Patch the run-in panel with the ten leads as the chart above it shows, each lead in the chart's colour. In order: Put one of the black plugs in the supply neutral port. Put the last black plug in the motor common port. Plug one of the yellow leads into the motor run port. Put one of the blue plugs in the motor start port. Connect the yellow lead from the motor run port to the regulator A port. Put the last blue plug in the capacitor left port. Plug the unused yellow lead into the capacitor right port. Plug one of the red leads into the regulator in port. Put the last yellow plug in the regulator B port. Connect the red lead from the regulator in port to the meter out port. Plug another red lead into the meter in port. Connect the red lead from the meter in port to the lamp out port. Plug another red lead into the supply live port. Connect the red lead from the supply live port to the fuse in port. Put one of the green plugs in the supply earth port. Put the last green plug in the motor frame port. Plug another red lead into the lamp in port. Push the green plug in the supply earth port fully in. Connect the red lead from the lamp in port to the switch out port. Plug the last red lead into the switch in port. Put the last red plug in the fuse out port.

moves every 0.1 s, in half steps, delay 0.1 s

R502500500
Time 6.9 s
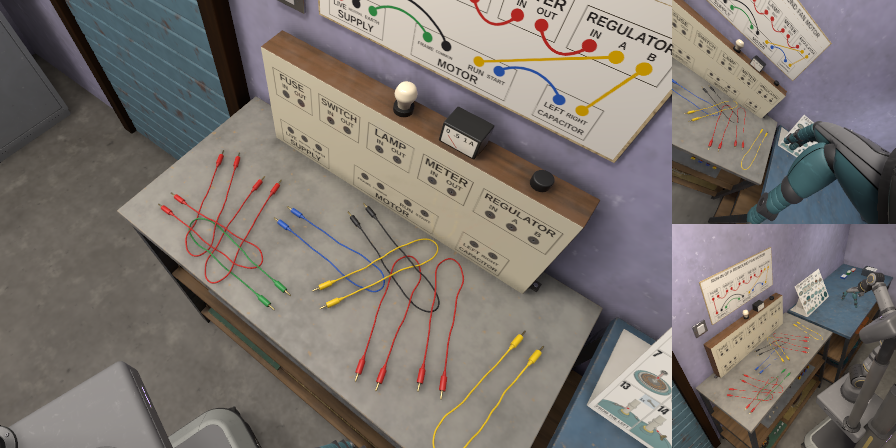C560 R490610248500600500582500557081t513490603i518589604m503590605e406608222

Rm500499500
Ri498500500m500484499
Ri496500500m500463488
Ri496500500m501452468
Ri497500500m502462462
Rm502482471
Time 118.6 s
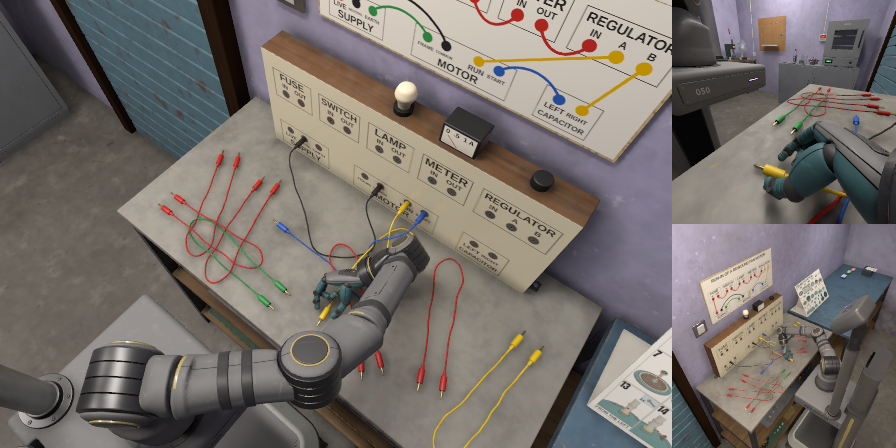C560 R491731331465574443415500552015t513520604i513558605m505536562e487671287

R500512500500500500500
hold
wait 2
Rt499504500i499496500
hold
Ri499495500
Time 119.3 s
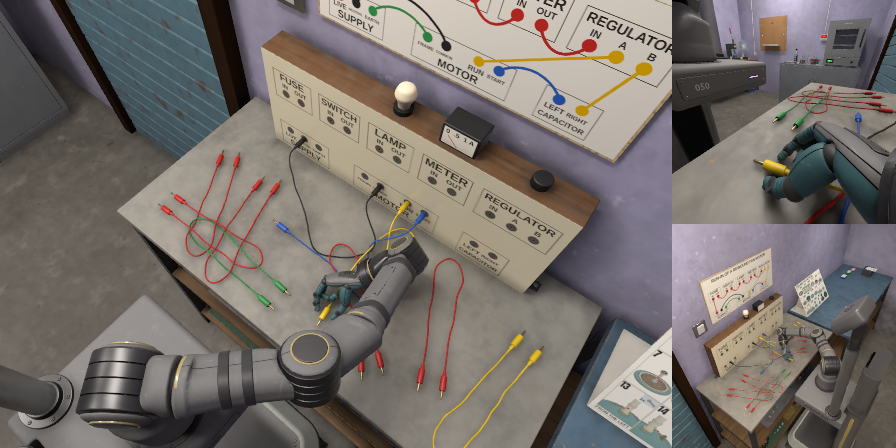C560 R491733331465574443415500552015t514519604i514558605m505536562e487673288

Rt498504500i499495500
Rt499504500i500494499
Ri500493499
Rt499504500i500492499
Rt499504500
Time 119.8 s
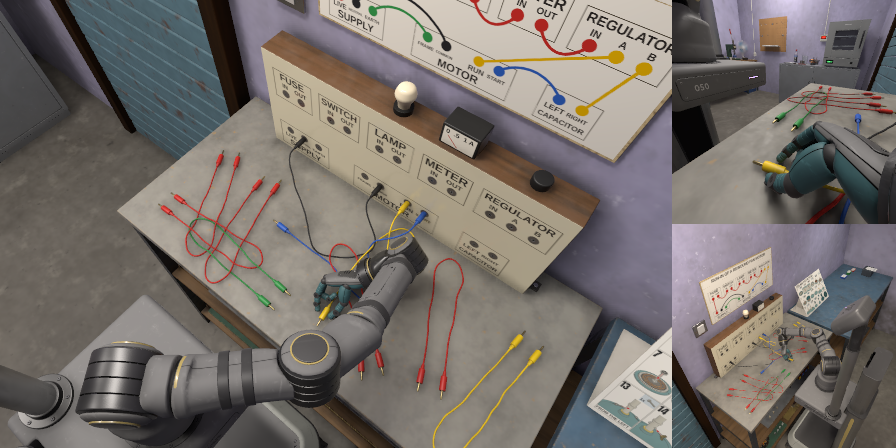C560 R491732331465574443415499552009t514524604i514555606m505536562e487673288

Rt499504500i500493499
Rt499505500i500492499
Ri500492499
Rt498505500i500492499
Rt499504499i500493498
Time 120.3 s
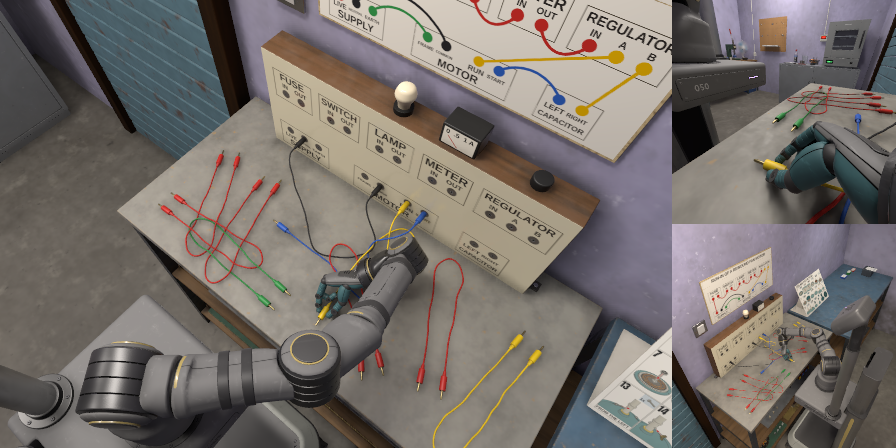C560 R491732331465574443415499552003t514528605i514552607m505536562e487673288

Rt499511496i501487495m500500498
Rt501517493i503480491m500500497
Rt501517493i503480491
Rt501517493i503479491m500500497
Ri503480492m500500497
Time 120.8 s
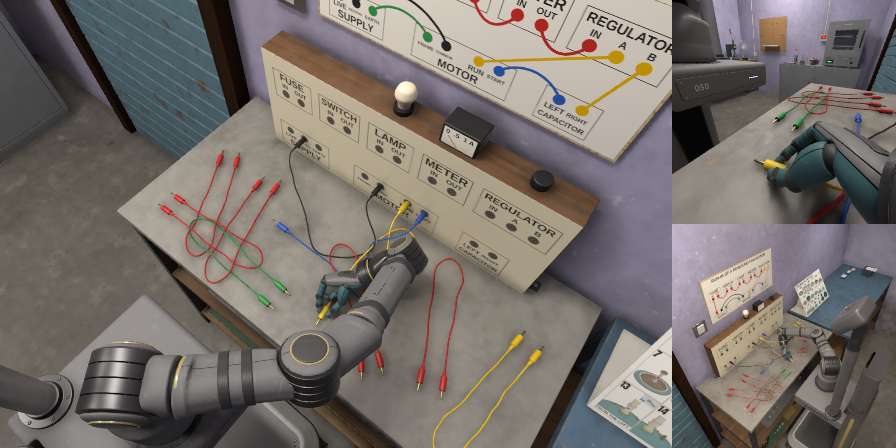C560 R491732331465574443415499552000t514530604i514550606m505536560e487673288

R502506498
Rm500500497
hold
hold
R502496498m500500498
R502478498
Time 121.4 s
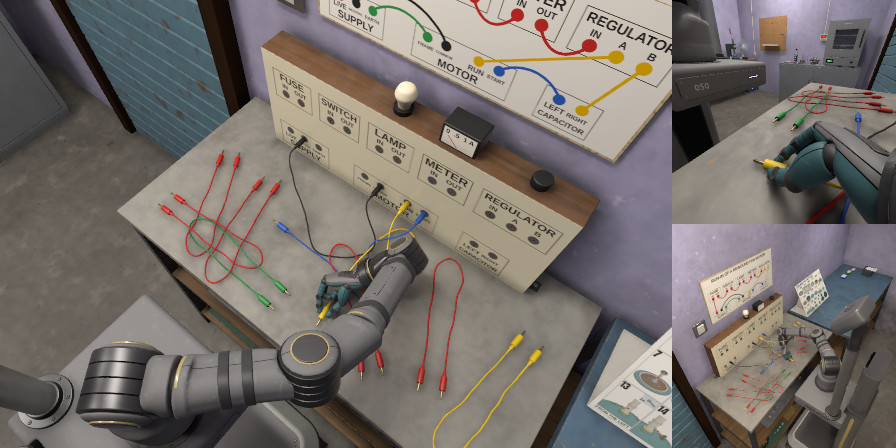C560 R491733331465574443415500552000t515531604i515550606m505536555e487673288

R510452500500512498500
R520422499500534498500t501515495i501483493m500501499
R534408498498556498500t501510497i500488496m500501499
R546410498498570498500t502508498i501490497
R556420497498574498500t502510497i502489497m500501499
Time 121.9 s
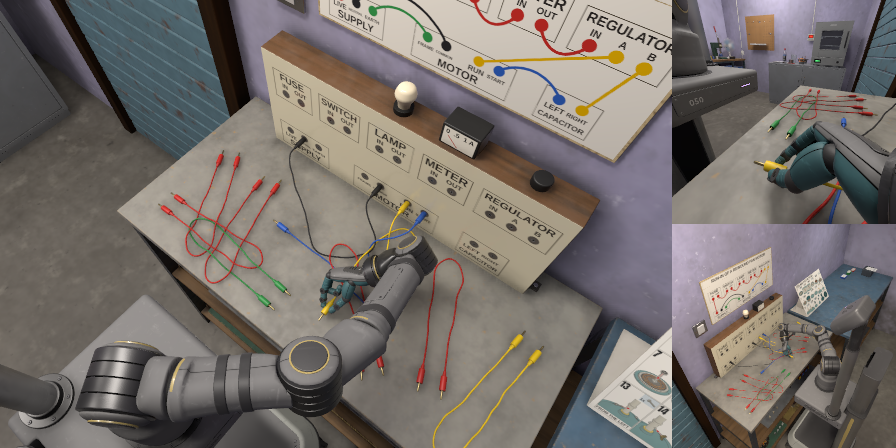C560 R493723331458575448423501563001t513529605i513549606m505537553e488667283

R562434497498576498500t502509497i502490497e493472438
R568444497498578498500e489476438
R570454497498578498500e489484440
R572460497498578496500
R572464497498576496500
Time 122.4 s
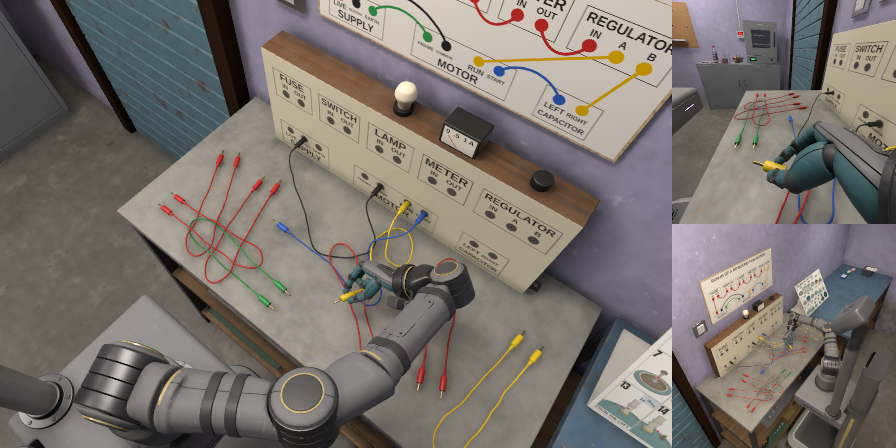C560 R505709332439575475465503594002t513529605i514549606m505538552e486661270

R572468497498578496500
R570470497498578498500
R568470497498578498500
R566470497498578496500t502511497i501490496
R566470497498576496500t502513496i501488495
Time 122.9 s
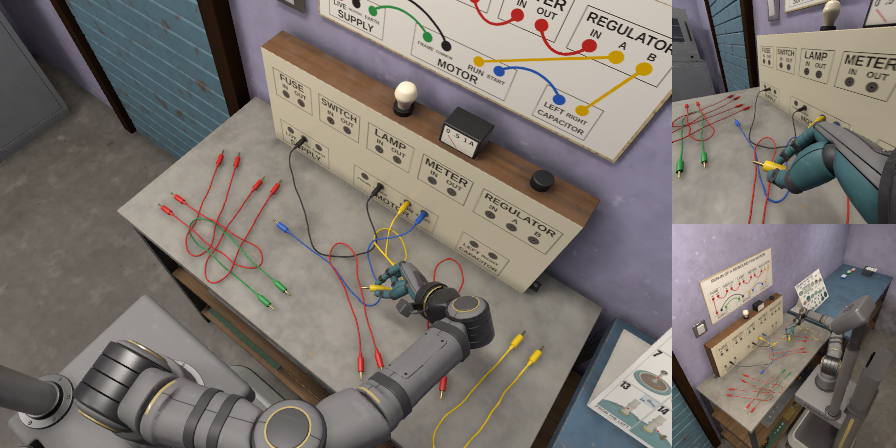C560 R519703332435576508518505598002t513529605i514549606m505538552e483656260

R566472497498576496500t502511497i501490497
R564472497500576496500t502512496i502488496e466456464
R564472497500578496500t502510497i502490497e465452470
R562470497500578496500t501509497e465444482
R564470499498578496500e466434500
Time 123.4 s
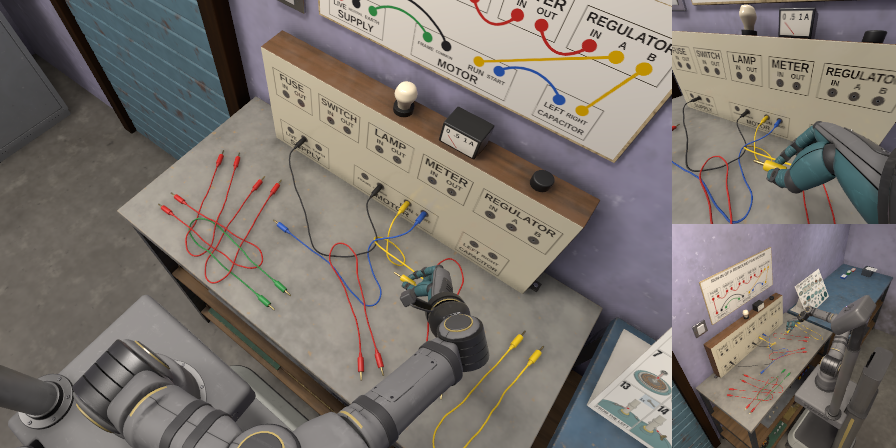C560 R533697333450578538566506575002t514529605i513549606m505538552e476647252

R564470501498578496500t501510497i501489496
R564470501498578496500t501509497i501490496
R564470501498578496500t501511497i501488496
R564470501498578496500t501513496i502487496
R566470503496578496500t502515495i503485495
